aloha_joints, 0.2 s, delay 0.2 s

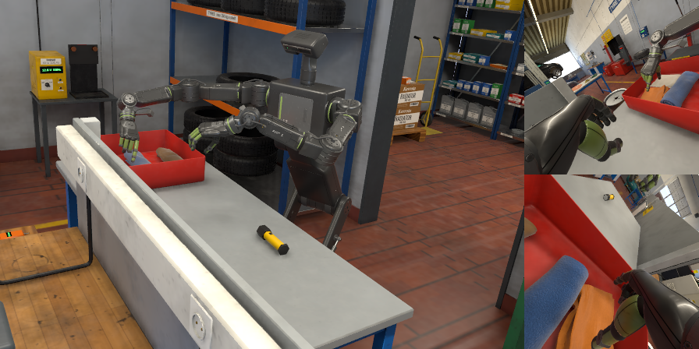R joints 86 58 -91 46 128 -69 -92, 576 -479 954, 20 -9 -98, 40 92 0, 72, tips 15 -12 123, 16 106 123, 6 44 75, -10 40 66, -21 39 60. L joints 76 17 -63 83 73 -50 12, 567 -102 1080, 8 -41 -91, -60 70 -37, 32, tips 15 -24 124, 21 -70 125, 4 -70 125, -13 -71 121, -27 -73 109. Torso joints 431. Base. Camera 1909 1077 1670, -78 -52 -36, -58 81 8
[1.321, 0.289, -1.099, 1.446, 1.278, -0.875, 0.212, 0.33, 0.015, -0.024, 0.124, 0.021, -0.070, 0.125, 0.004, -0.070, 0.125, -0.013, -0.071, 0.121, -0.027, -0.073, 0.109, 1.498, 1.017, -1.594, 0.801, 2.237, -1.201, -1.599, 0.75, 0.015, -0.012, 0.123, 0.016, 0.106, 0.123, 0.006, 0.044, 0.075, -0.010, 0.040, 0.066, -0.021, 0.039, 0.060, 0.431, 0.000, 0.000, 0.000]

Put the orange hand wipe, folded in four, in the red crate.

[1.321, 0.289, -1.099, 1.446, 1.278, -0.875, 0.212, 0.33, 0.015, -0.024, 0.124, 0.021, -0.071, 0.125, 0.004, -0.071, 0.125, -0.013, -0.071, 0.121, -0.027, -0.073, 0.109, 1.482, 1.080, -1.595, 0.901, 2.220, -1.086, -1.449, 0.67, 0.015, -0.006, 0.125, 0.015, 0.099, 0.125, 0.006, 0.044, 0.075, -0.010, 0.041, 0.066, -0.021, 0.039, 0.060, 0.431, 0.000, 0.000, 0.000]
